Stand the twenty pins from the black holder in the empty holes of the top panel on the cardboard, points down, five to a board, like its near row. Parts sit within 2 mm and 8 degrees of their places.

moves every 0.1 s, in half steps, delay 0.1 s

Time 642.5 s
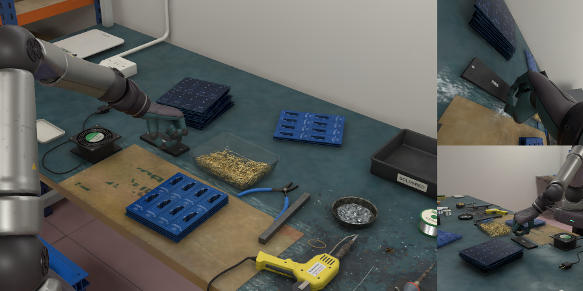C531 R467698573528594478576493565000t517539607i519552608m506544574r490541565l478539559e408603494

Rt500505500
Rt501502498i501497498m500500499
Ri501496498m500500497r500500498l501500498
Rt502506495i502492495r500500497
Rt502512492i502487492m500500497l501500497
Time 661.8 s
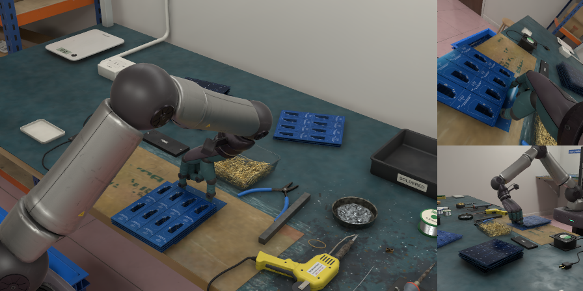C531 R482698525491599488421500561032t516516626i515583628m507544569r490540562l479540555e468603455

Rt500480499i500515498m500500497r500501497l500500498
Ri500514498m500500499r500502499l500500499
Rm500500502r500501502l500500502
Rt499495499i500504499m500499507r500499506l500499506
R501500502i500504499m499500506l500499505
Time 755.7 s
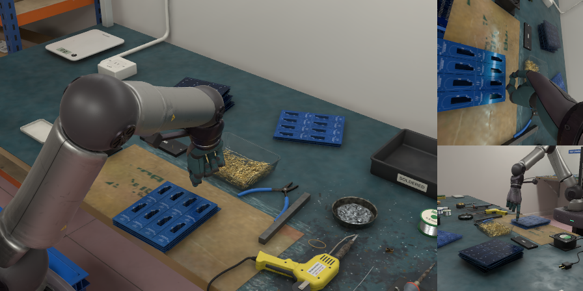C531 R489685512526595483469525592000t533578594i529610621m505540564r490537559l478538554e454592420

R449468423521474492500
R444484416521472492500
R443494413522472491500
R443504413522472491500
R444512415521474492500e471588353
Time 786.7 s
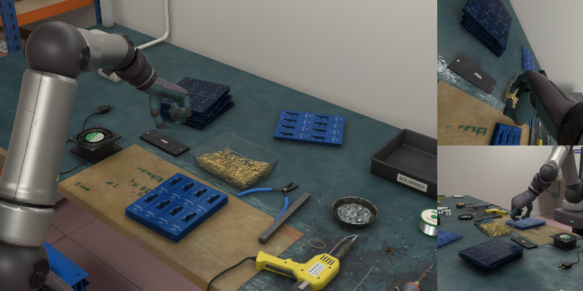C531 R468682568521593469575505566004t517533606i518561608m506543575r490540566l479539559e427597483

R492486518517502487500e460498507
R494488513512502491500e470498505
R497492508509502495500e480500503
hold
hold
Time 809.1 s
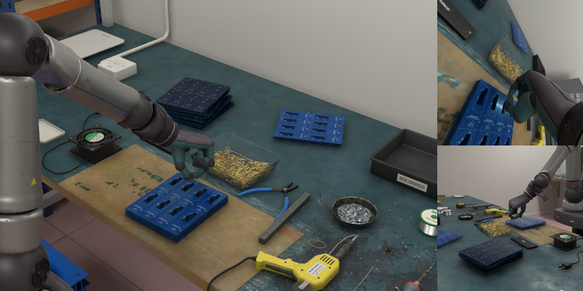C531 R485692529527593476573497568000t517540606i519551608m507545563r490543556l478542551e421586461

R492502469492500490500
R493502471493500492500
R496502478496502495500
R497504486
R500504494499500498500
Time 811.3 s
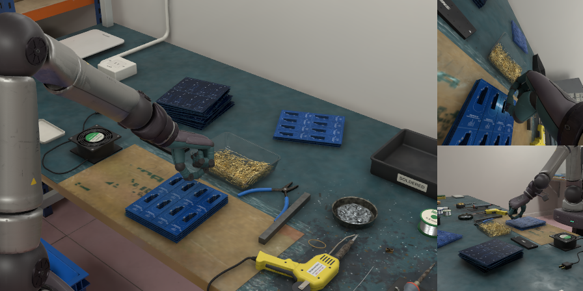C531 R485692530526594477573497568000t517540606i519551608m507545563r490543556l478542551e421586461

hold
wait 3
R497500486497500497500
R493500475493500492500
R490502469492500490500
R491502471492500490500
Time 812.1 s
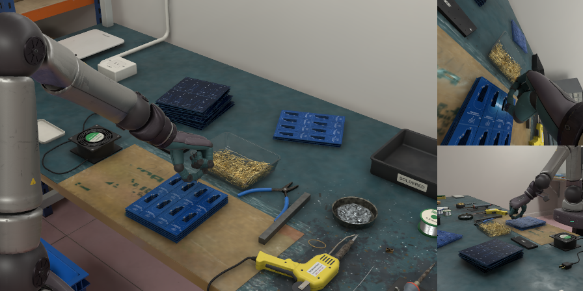C531 R484692527529592474573496568000t517540606i519551608m507545563r490543556l478542551e420585461

R496504478
R497504486
R499504492
R499504496
R499504498
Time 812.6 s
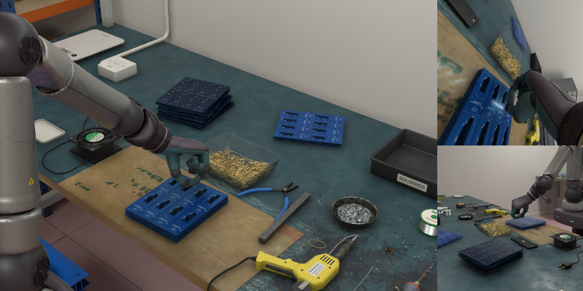C531 R483693524531591472573496568000t517540606i519551608m507545563r490543556l478542551e419585460

R499504498
hold
hold
hold
hold
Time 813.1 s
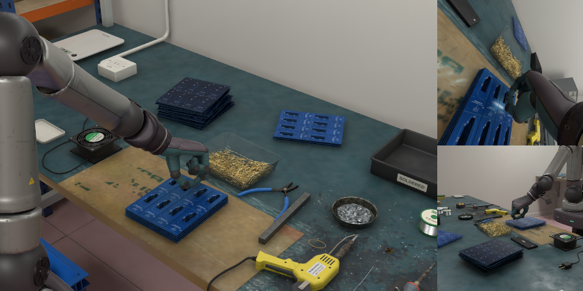C531 R483693524531591472573496568000t517540606i519551608m507545563r490543556l478542551e419585461

hold
R501496497
R502494499
R504492509503500503500
R507492519507500506500
R510492526508500510500
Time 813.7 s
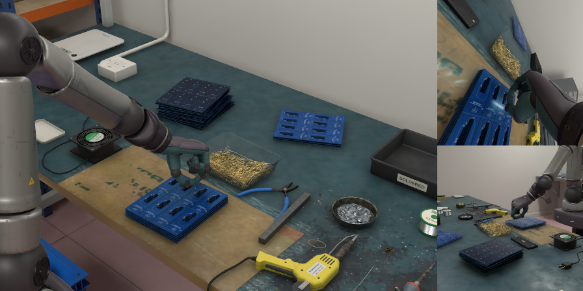C531 R484692526530592473573496568000t517540606i519551608m507545563r490543556l478542551e419585461

R510492526508500510500
R507494519507500506500
hold
hold
Rt503514492
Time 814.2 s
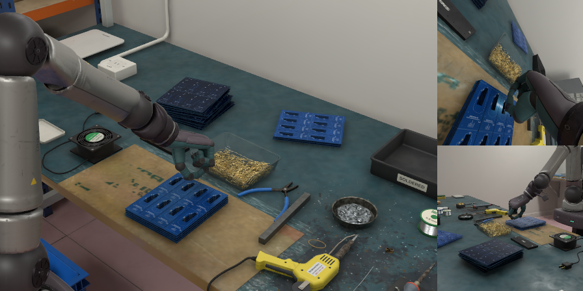C531 R485692530526594477573496568000t517540606i519551608m507545563r490543556l478542551e421586462

hold
hold
hold
R497500486497500497500
R494500474493500494500
R493502466491500493500
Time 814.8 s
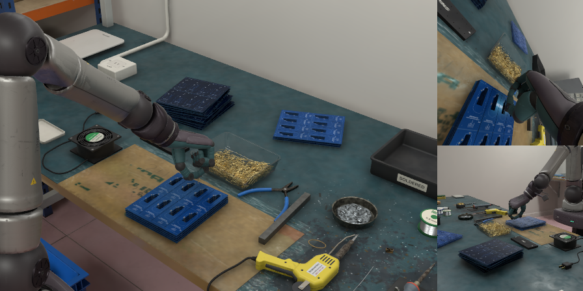C531 R485692529527593476573496568000t517540606i520551608m507545563r490543556l478542551e420585461

R494502468491500493500
R496504478
R498504488497500497500
R500504494
hold
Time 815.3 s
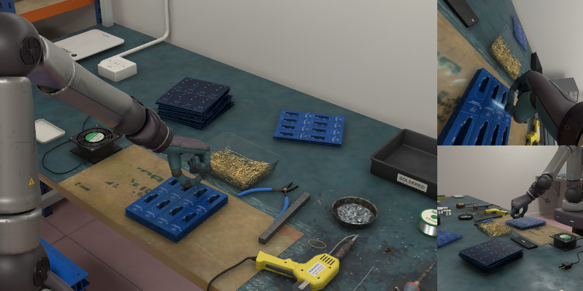C531 R484693524530591472573497568000t517540606i520551608m507545563r490543556l478542551e419585460

R499504498
R499504498
hold
hold
hold
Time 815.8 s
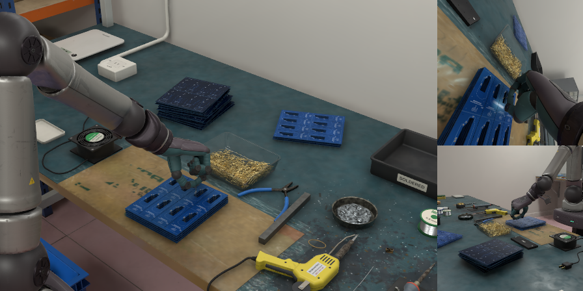C531 R484693524531591472573497568000t517540606i520551608m507545563r490543556l478542551e419585461

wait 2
R499500498
R499502498
R499506498
R499506498
hold
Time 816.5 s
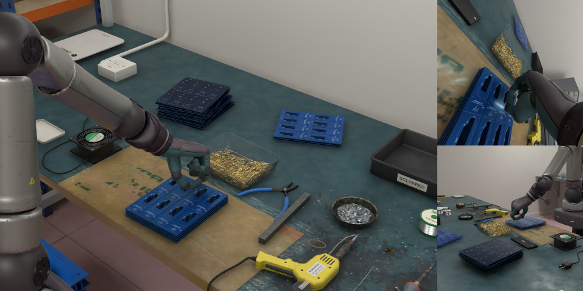C531 R484694524531591471573497568000t517540606i520551608m507545563r490543556l478542551e419586462

hold
hold
hold
hold
R501500497t501508496i501492494
Rt499500500i500499500
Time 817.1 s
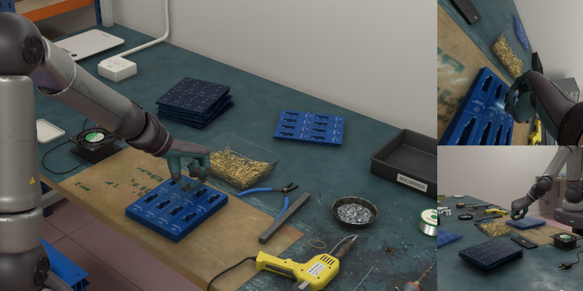C531 R484695524531591472573497568000t518540607i521551608m507545563r490543556l478542551e419586462

Rt500498500i500502500
Rt500495500i499504500
Rt500491501i498511500m500499503r500499502l500499501
Rt500495500i498509500m500500506r500500504l501497503
Rm500500506r500499504l500499504
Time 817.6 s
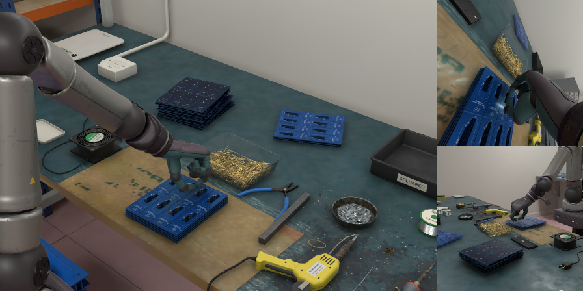C531 R484695524531591472573497568004t517533607i519560608m507544566r490542558l478541552e419586462

Rm500500506l500499503
Rm500499505r500497504l500499506
R499500498m500500504r500498504
R499496498i500499500r500499505l501500504
R499490498r500500502
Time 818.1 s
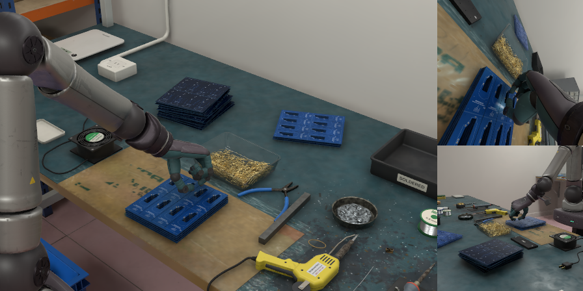C531 R484695524531591471573497568004t517533607i518561608m507544573r490540564l478539559e419586462

R500484496r500500502
R504480494m500500501
R506482493
hold
R503494497
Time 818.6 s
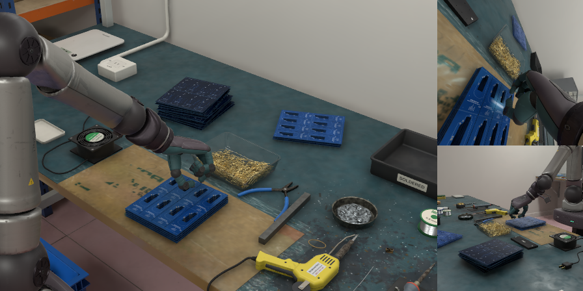C531 R484692523531591471573497568004t517533607i518561608m507544574r490540566l479539560e419585459

hold
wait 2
R500488496
R500476494
R504458488
R508448482
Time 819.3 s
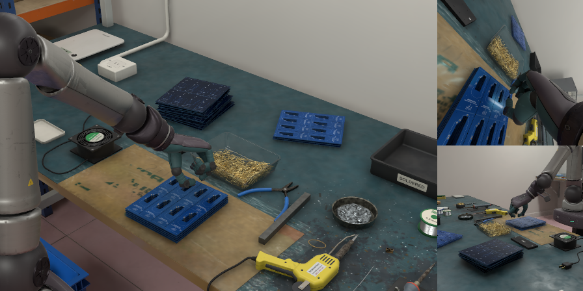C531 R485689523531591472573497568004t517533607i518561608m507544574r490540566l479539560e419584456

R514444475
R517450472
R514460475
R512472480
R506484487
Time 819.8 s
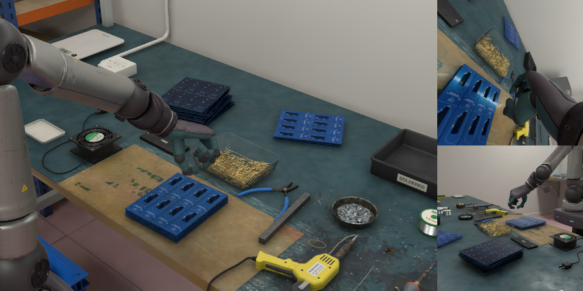C531 R488678518531591472573497568004t517533607i518561608m507544574r490540566l479539560e417582447

hold
hold
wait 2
Rt504501501i500503502m499500501
Rt524513502i498517509m499502517r500499505l500499501
Rt541529495i500548509m497527545r498507532l499500516
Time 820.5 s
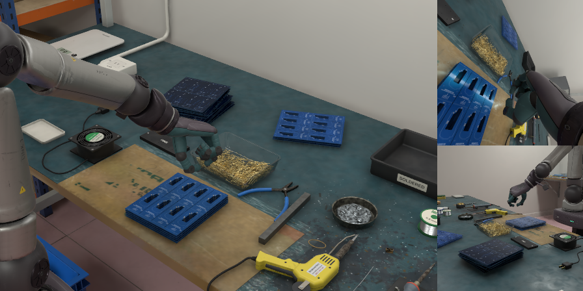C531 R488678517531591472573497568004t520534607i518563610m506544575r490540566l479539560e417582447

Rt542545482i502569492m496579544r494547553l493521540
Rt522552470i509560480m499599514r490592533l482564536
Rt498545469i509534480m501581481r493590502l481579509
Rt487528481i507512490r499555482l486557489
Rt493510491i503502499m501510490r502515491l497519490
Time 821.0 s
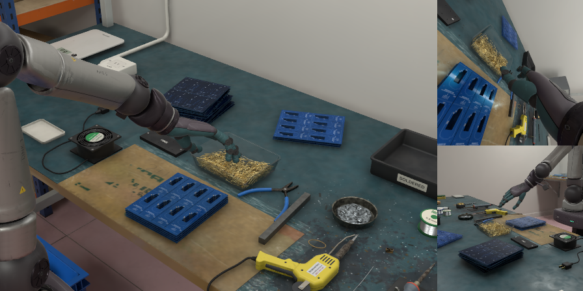C531 R488678517531591472573497568032t564597577i525641599m504647609r481630610l460608598e417582447

Rt497497505i502493507m500476516r502494504l499503498
Rt494488514i502480517m500419518r504446517l502482510
Rt486482518i502476518m501394479r506407489l512439507
Rt478481514i502481512m501421442r506415450l518423474
Rt482487507m501469445r503456443l514445452
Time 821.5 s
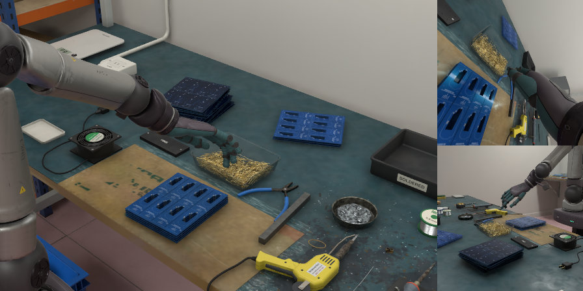C531 R488678517531591472573497568000t548589590i529621616m505552606r489559611l468573604e417582447

Rt489494503i500492504l508483460
Rt497497500m500501493r501500491l503499486
Rt499498500r500501494l501501495
R502498499m500500499
R506494500501496497500r500501497
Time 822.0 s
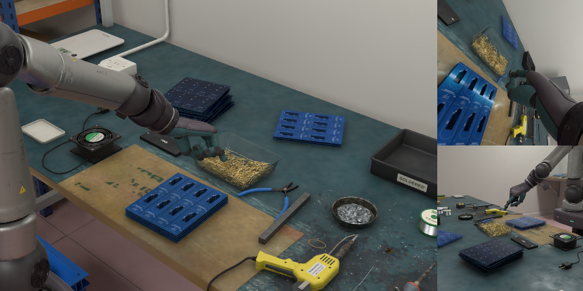C531 R488678517531591472573497568000t533579594i529610621m505541564r490537561l478537556e417582447

R514488503504492494500
R523480508506484489500
R531472514509474484500
R534464517509464479500
R532458518508456477500
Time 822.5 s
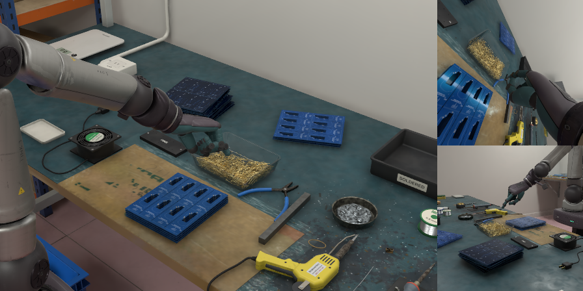C531 R492674520540589479565489576000t533578594i529610621m505540564r490538559l478538555e416582444

R524456517508450476500
R511458513504442477500
R498466505498436479500
R483476494492432484500
R467492481486430486500
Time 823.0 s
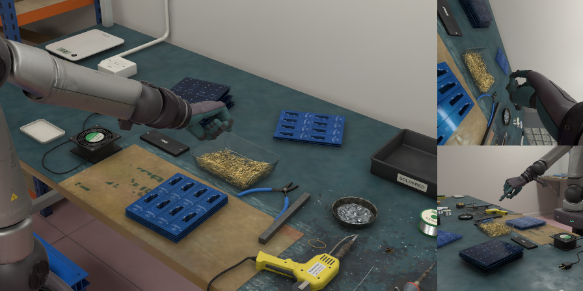C531 R496665524558581502526479594000t533578594i529610621m505540564r490538559l478538555e414581437

R452506465479430491500
R441522446471432498500e472502466
R434536429465436503500e470502471
R434544412460442507500e467502476
R434548401459448509500
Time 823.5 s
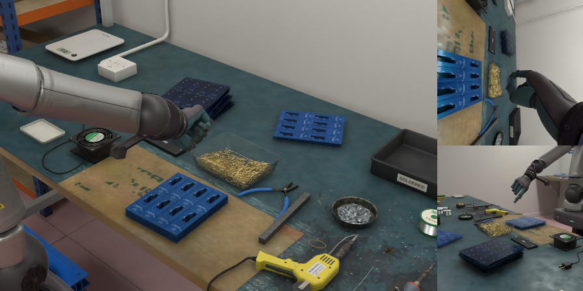C531 R485669515557581517475497597000t533578594i529610621m505540564r490538559l478538555e408582429

R438546395457456512500
R445542397460464513500
R453534405463472514500
R462526418468478512500
R474518437476484509500
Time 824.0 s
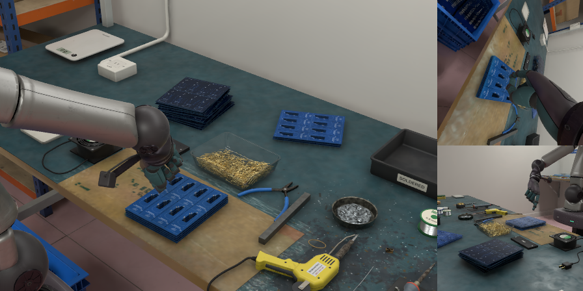C531 R472678493545589507447520582000t533578594i529610621m505540564r490538559l478538555e402583425

R484510459483490506500
R492504479
hold
hold
hold
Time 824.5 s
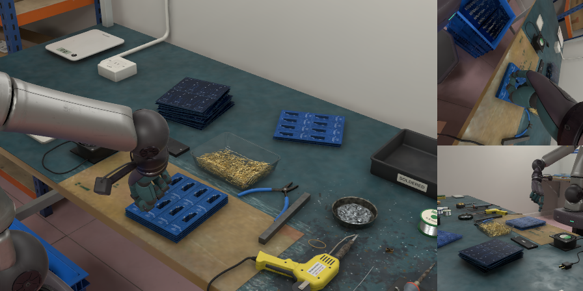C531 R469680486542591501441526577000t533578594i529610621m505540564r490538559l478538555e401583425

hold
R502500499
R502506499
R502516499
R503532501
R503548503
R503558503
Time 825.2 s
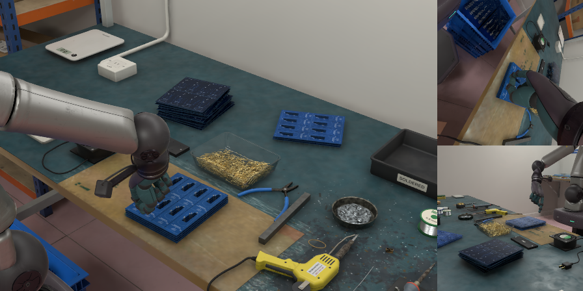C531 R469683486542591501441526577000t533578594i529610621m505540564r490538559l478538555e404582427

R503556503
R503546503
R503532503
R503518503
R503508501
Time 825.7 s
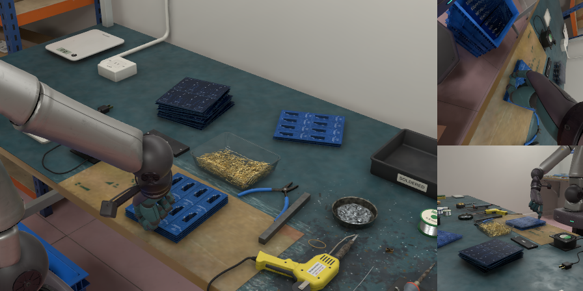C531 R470694487542591501441526577000t533578594i529610621m505540564r490538559l478538555e410581433

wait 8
R500500500
hold
hold
R501498502
hold
R501498504
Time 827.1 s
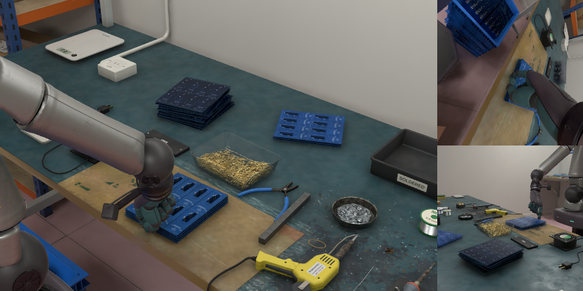C531 R470694488542591501441526577000t533578594i529610621m505540564r490538559l478538555e411581434

hold
hold
hold
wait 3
R503498501
hold
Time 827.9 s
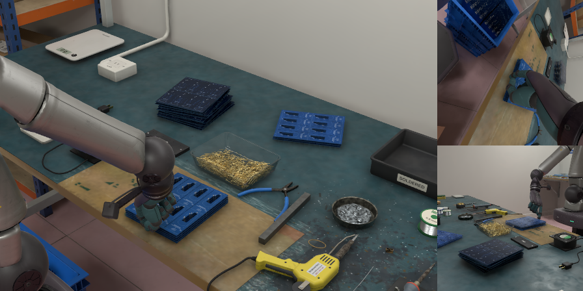C531 R470694488542591501441526577000t533578594i529610621m505540564r490538559l478538555e411581434

hold
R500500500
Ri499500500
hold
hold
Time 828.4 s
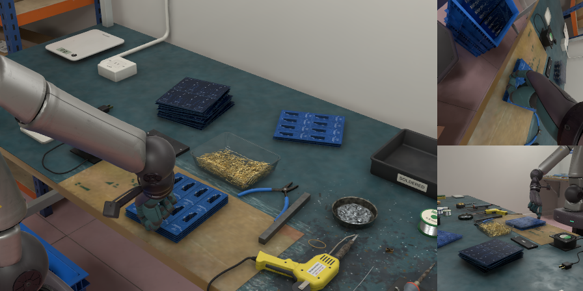C531 R471694488542591501441526577000t533578594i529610621m505540564r490538559l478538555e411581434

hold
R499496496
R498492494i499500500
R497484493
R500474494
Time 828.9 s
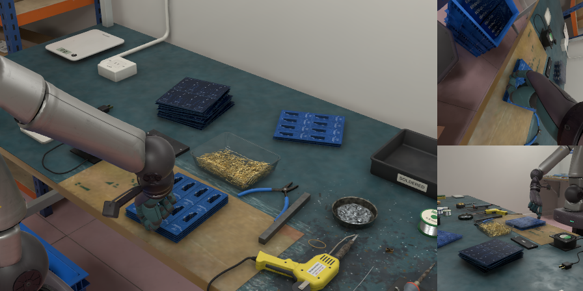C531 R470693488542591501441526577000t533578594i528610622m505540564r490538559l478538555e410581433

R504458494
R509444496i501500500
R520426497
R532416500
R546412502
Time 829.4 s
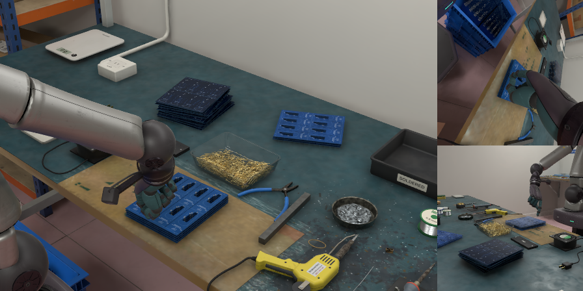C531 R472682487542591502441526577000t533578594i529610622m505540564r490538559l478538555e405582428

R555418504
R558430506
R552444508
R543460507
R532472505
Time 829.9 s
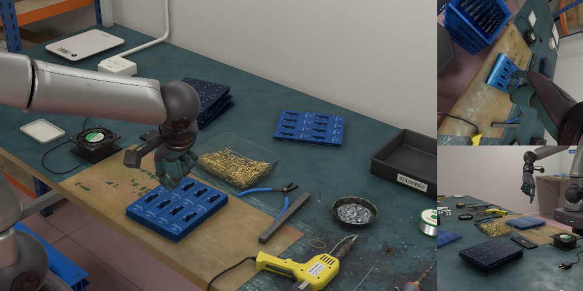C531 R484666489542591501441526577000t533578594i529610622m505540564r490538559l478538555e408582431

R520486501
hold
R502498499
hold
hold
Rt500498502i499500500
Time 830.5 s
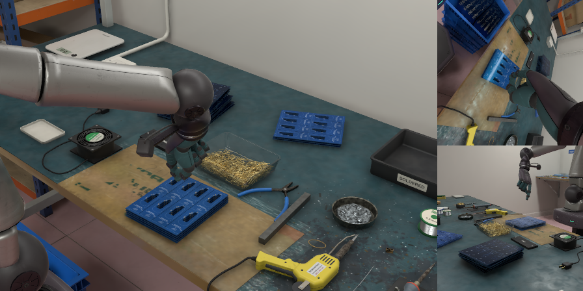C531 R487664489542591501441526577000t533578595i529610622m505540564r490538559l478538555e409581433

Rt499485516i497499501m500498512r500498504l500499501
Rt493453531i495497502m500510540r500496524l502496514
Rt488426527i494496502m499541556r498525556l500506540
Rt486433514i495497502m499565546r497561557l495540551
Rt488453499m499555521r498571534l491570531
Rt493477496m499528503l496555508
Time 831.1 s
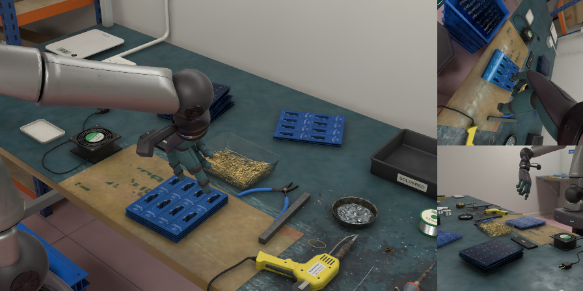C531 R487664489542591501441526577079t520504627i522607624m505588626r488574622l478558606e409581433

Rm500510499r500519498
Rl500509496
Rl500505498
hold
Rl500502499
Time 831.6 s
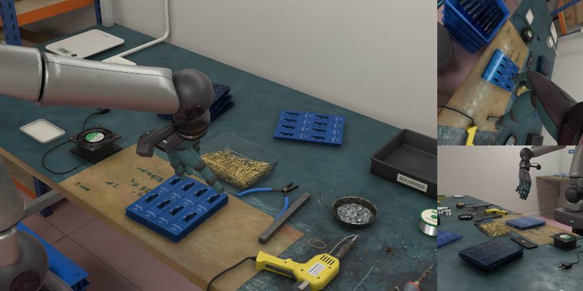C531 R487664489542591501441526577096t515488623i521606624m504606626r488606622l472603603e409581433

hold
hold
hold
hold
hold
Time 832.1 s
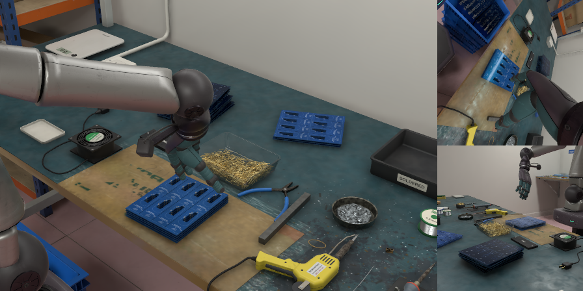C531 R487664489542591501441526577096t515488623i521606624m504606626r488606622l472604602e409581433

hold
hold
hold
hold
hold
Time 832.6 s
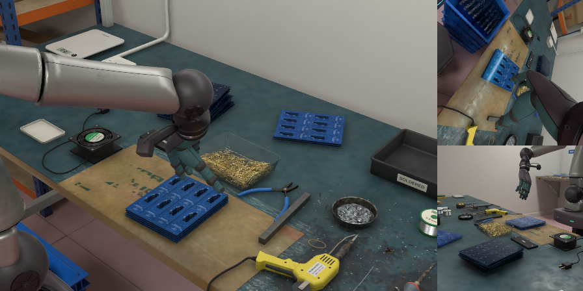C531 R487664489542591501441526577096t515488623i521606624m504606626r488606622l472605602e409581433

done
